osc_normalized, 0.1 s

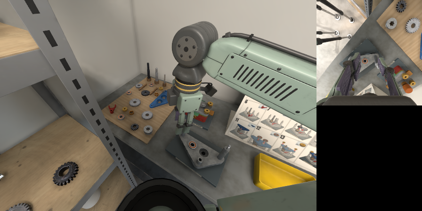R 489 -56 173, 0 -1 -100, 97 23 0, 45. Base. Head 3 44. Camera 238 4 491, 72 4 -69, 5 -100 0

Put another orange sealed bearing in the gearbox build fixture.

[0.035, 0.141, -0.023, 0.000, 0.001, 0.021, 0.22, 0.000, 0.000, 0.000, 0.000, 0.000]
